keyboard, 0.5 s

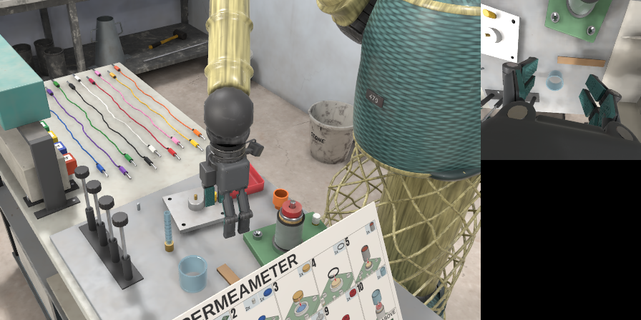R -4 655 717, 0 100 1, 43 0 -90, 85. Base. Camera 840, 2 59 81, 100 -4 0

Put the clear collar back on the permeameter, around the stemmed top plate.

> a59 f66 s27
